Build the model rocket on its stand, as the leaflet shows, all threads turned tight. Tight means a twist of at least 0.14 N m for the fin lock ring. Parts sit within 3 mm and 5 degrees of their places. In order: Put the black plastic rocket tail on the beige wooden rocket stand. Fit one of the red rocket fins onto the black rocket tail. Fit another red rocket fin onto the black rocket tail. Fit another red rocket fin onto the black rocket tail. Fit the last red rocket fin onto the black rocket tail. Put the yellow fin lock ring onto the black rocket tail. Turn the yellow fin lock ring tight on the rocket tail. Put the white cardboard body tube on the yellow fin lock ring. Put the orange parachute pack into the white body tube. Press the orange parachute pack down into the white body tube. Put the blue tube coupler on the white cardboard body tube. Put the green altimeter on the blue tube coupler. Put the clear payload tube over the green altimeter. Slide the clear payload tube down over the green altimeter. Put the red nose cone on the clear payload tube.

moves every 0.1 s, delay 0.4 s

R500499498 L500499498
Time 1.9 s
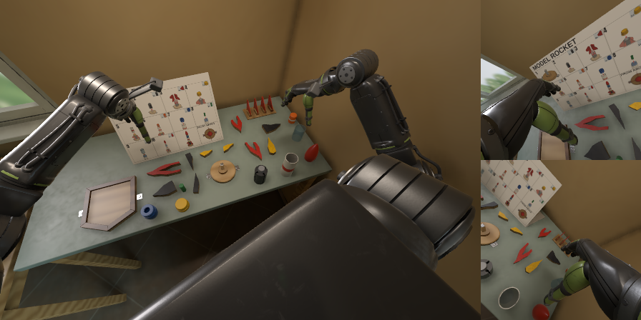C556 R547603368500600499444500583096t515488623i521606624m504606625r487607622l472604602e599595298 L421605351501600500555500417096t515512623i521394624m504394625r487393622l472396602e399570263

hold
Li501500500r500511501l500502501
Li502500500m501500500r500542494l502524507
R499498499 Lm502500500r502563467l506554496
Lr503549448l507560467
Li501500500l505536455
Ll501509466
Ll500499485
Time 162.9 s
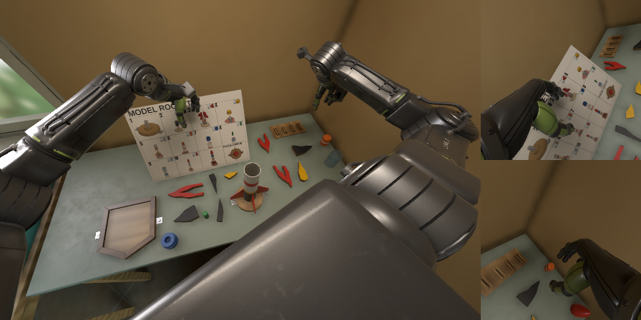C556 R578611386500600499588501547049t515514624i524579625m506579625r490540566l479539560e602570314 L459600360501600499469500405062t515492625i524415626m507415626r490460566l478461560e410562273

R519538495501534500500
R514539495501533500500
R510539496500531500500
R505534497500523499500
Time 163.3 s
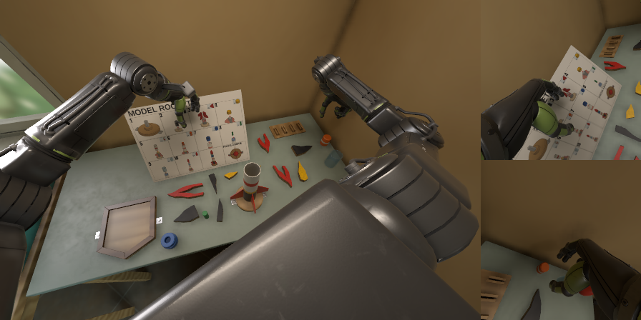C556 R591625386500600500600500498049t515514624i524579625m506579625r490540566l479539560e595580316 L459600360501600499469500405062t515492625i524415626m507415626r490460566l478461560e410562273

R501525497500514499500
R500513497
R501503497501502500500
hold
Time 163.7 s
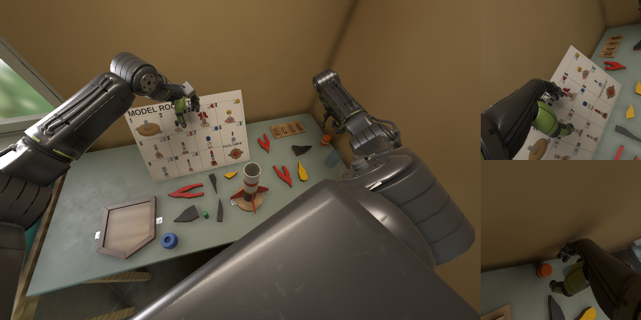C556 R598642385499600500586501450049t515514624i524579625m506579625r490540566l479539560e583589322 L459600360501600499469500405062t515492625i524415626m507415626r490460566l478461560e410562273

R500498498
hold
hold
hold
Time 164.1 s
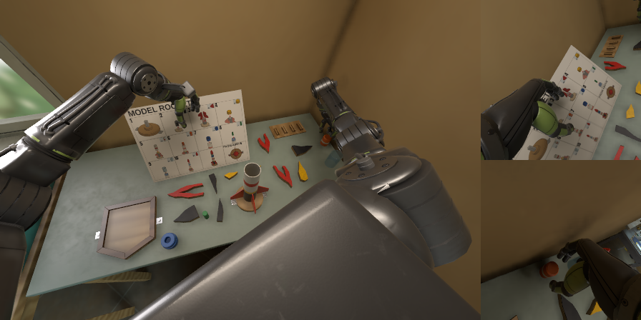C557 R598650385500600500579500439049t515514624i524579625m506579625r490540566l479539560e577590324 L459600360501600499469500405062t515492625i524415626m507415626r490460566l478461560e410562273

hold
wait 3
R500498497
hold
hold
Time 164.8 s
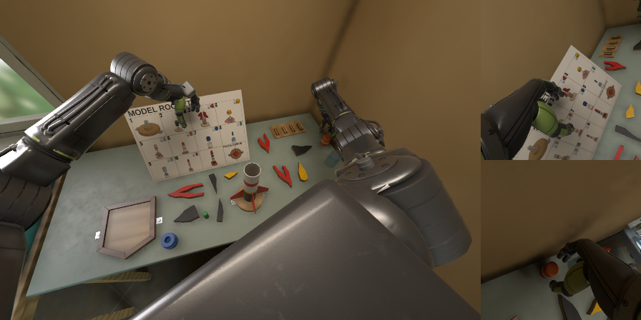C556 R598650385500600500579501438049t515514624i524579625m506579625r490540566l479539560e577590325 L459600360501600499469500405062t515492625i524415626m507415626r490460566l478461560e410562273

hold
R503503499t500505500i500495500m500496500
R506509500
R504513499t500505500i500495500m500495500
R501512498t500505500i500495500m500496500
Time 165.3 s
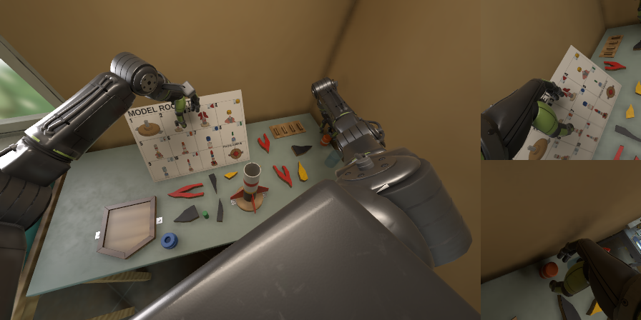C556 R598650385500600500579500438049t515514624i524579625m506579625r490540566l479539560e578590324 L459600360501600499469500405062t515492625i524415626m507415626r490460566l478461560e410562273

R500506498t500504500i500495500m500496500
Rt500504500i500495500m500496500
Rt500505500i500495500m500496500
Rt500500499i500499500m500496500
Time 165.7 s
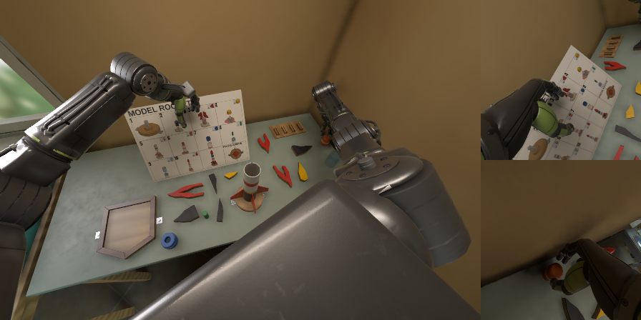C556 R600655385500600500579501438039t515520625i524574625m506574625r490540566l479539560e576590325 L459600360501600499469500405062t515492625i524415626m507415626r490460566l478461560e410562273

Rm500499501
R499499498t501507499i500496499m500499500r500500499
Rt501512498i499494498m500497498r500500497l500500498
R499496498i499494499l501500497
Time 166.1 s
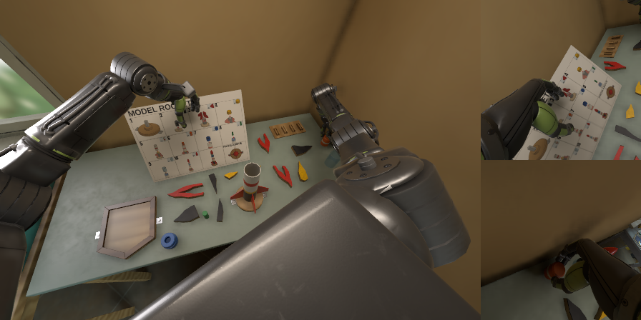C556 R600656385500600501579501438031t515523625i524569626m506569625r490540566l479539560e575591326 L459600360501600499469500405062t515492625i524415626m507415626r490460566l478461560e410562273

R500486498r500500497
R500475498500498500500r500500497l501500497
R499465498500488500500m500496499r500500497e523493490
R497459498500478500500t501510498r500500497l500500498e533489484
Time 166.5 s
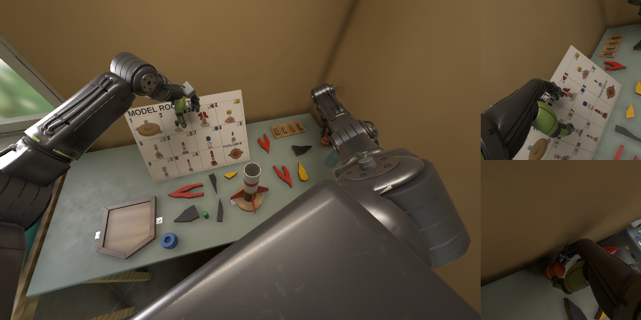C556 R600656385500600500579500438029t515524624i524568625m506569625r490540565l479539558e574591326 L459600360501600499469500405062t515492625i524415626m507415626r490460566l478461560e410562273

R493458498500471500500t501511498i499493498r500500497l500500498
R488458499500467500500t501512498m500495499l500500498
R482459499499466500500t501513497r500501497l500501498
R478461499499466500500i499493498m500495498
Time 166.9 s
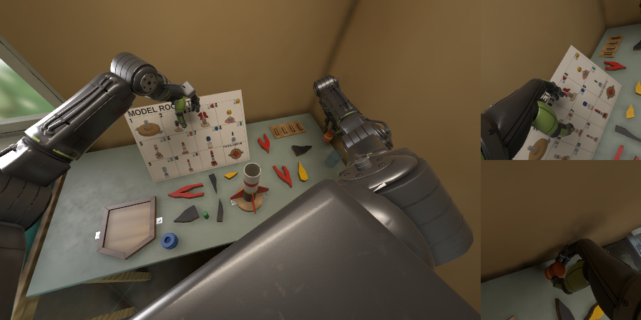C557 R600645385500600500586500449029t515524624i524568626m506569625r490540561l479539555e581589323 L459600360501600499469500405062t515492625i524415626m507415626r490460566l478461560e410562273

R475464499500466500500l500501499
R473466498500466501500r499501499l500501499
R471468496500466501500
R470469495500466500500
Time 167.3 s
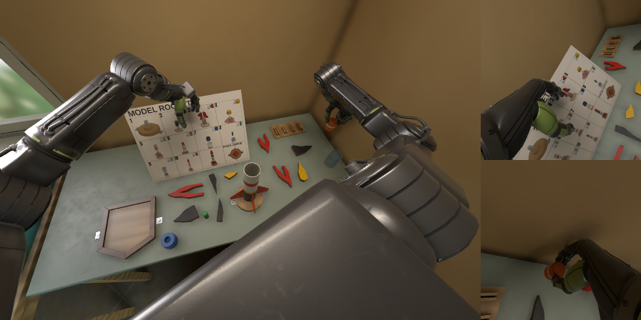C556 R594627385500600500600500495029t515524624i524568625m506569625r490540558l479540552e595582316 L459600360501600499469500405062t515492625i524415626m507415626r490460566l478461560e410562273

R468472494500467500500r500502499l500501499
R466474492500467501500
R465475490500466501500
R466477489500466500500
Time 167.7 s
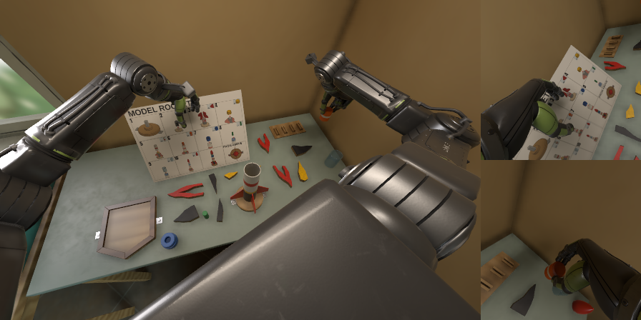C556 R582613385500600500589500546029t515524624i524568625m506569625r490541557l478541551e603572311 L459600360501600499469500405062t515492625i524415626m507415626r490460566l478461560e410562273

R465479487500466500500
R464480485500466500500e502501497
R464482482500466500500e501500498
R465483480500466500500e500501499
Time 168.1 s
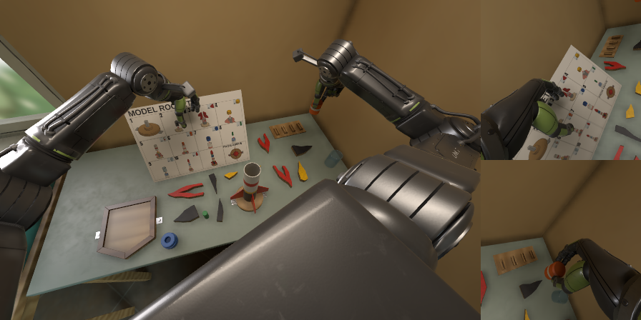C556 R567603382500600500555500583029t515524624i524568625m506569625r490543556l478542550e606571307 L459600360501600499469500405062t515492625i524415626m507415626r490460566l478461560e410562273

R465485479500466501500
R466487477500467500500
R467487475500467500500
R468489473500466500500
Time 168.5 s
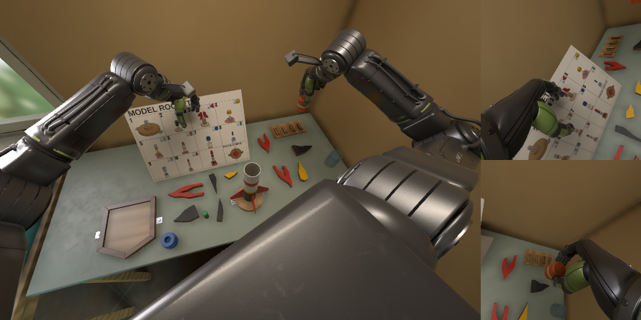C556 R551595375501600500506500600029t515524624i524568625m506569625r490543556l478542550e607572306 L459600360501600499469500405062t515492625i524415626m507415626r490460566l478461560e410562273

R469491471500466501500
R470492469499466501500
R472494467499466500500
R474496466500467500500
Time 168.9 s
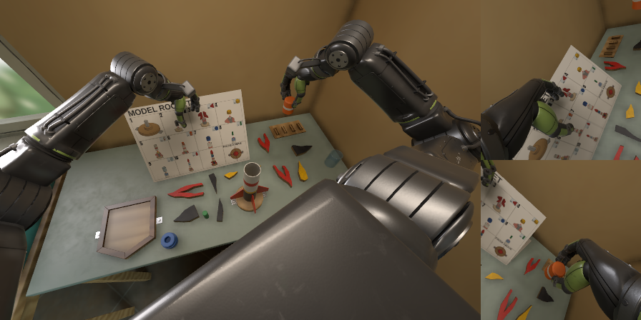C556 R537589365501600500457500590029t515524624i524568625m506569625r490543556l478542550e606572307 L459600360501600499469500405062t515492625i524415626m507415626r490460566l478461560e410562273

R476497464500466500500
R477498463499466500500e500482507
R479500462499466500500e500477508
R481502461499466500500e499473508
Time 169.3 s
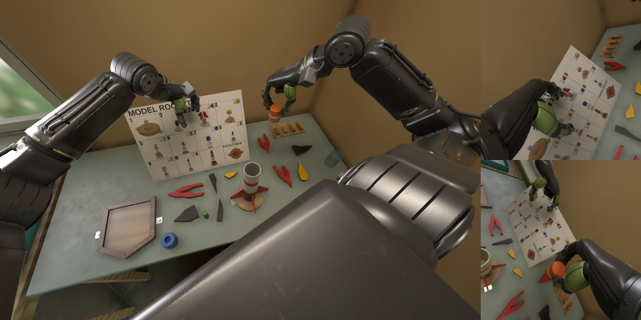C556 R524587352501600501418500557029t515524624i524568625m506569625r490543556l478542550e606570309 L459600360501600499469500405062t515492625i524415626m507415626r490460566l478461560e410562273

R483505460499467500500e499466509
R486507460500467500500
R488512461500467500500
R491516465499469500500
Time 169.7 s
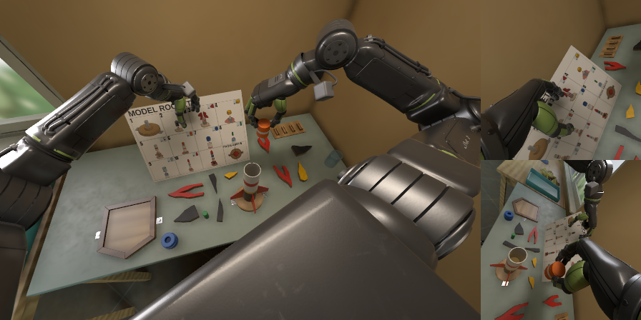C556 R515587336501600501400500509029t515525624i524568625m506569625r490543556l478542550e606563312 L459600360501600499469500405062t515492625i524415626m507415626r490460566l478461560e410562273

R495519477499477500500
R498519490499487500500
R500513496
R501504498500499501500
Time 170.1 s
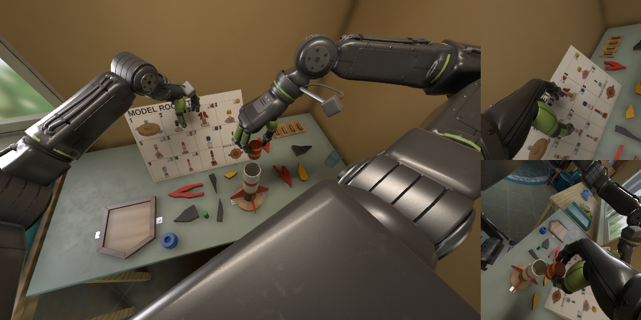C556 R509591320500600501408501460029t515525624i524568625m506569625r490543556l478542550e603541316 L459600360501600499469500405062t515492625i524415626m507415626r490460566l478461560e410562273

hold
R500499498500500500500
hold
R499499499
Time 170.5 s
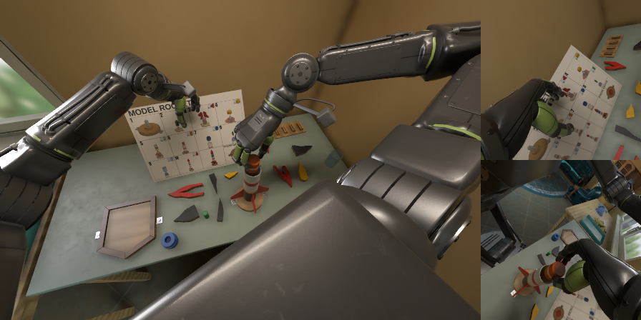C556 R508597315500600499417500445029t515525624i524568625m506569625r490543556l478542550e598531320 L459600360501600499469500405062t515492625i524415626m507415626r490460566l478461560e411562273

hold
hold
hold
hold
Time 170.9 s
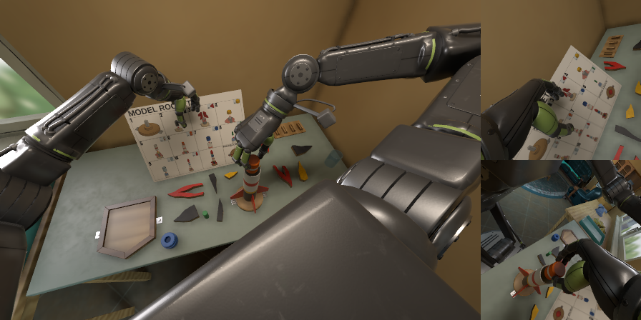C556 R508597315500600499417499444029t515525624i524568625m506569625r490543556l478542550e598532320 L459600360501600499469500405062t515492625i524415626m507415626r490460566l478461560e410562273

hold
R500499499
Rt502513497
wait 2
R500501500499500498500
R500502500498500497500
R500503500
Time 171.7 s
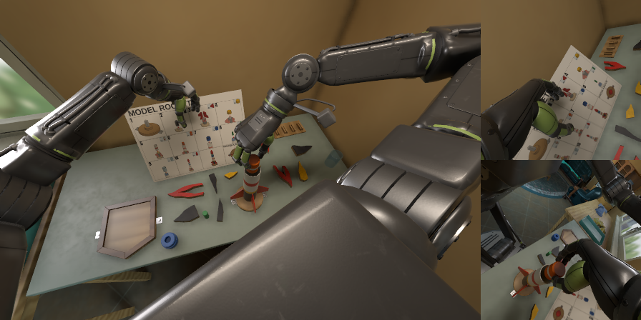C556 R508597316500600499417499444029t515525624i524568625m506569625r490543556l478542550e598532320 L459600360501600499469500405062t515492625i524415626m507415626r490460566l478461560e410562273

R500503499
R501503498
R501503498
R500504498
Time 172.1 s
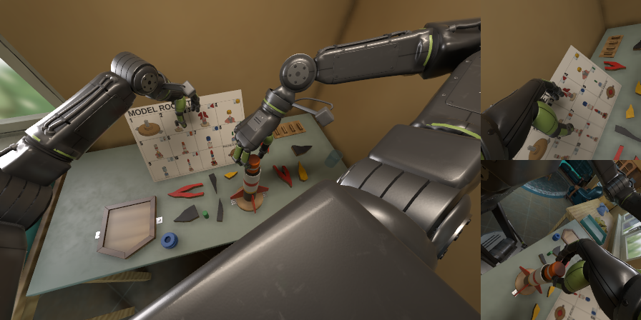C556 R508598316502600498417500444029t515524624i524568625m506569625r490543556l478542550e596530321 L459600360501600499469500405062t515492625i524415626m507415626r490460566l478461560e410562273

R499506499
R499508499
R500509499
R500508498
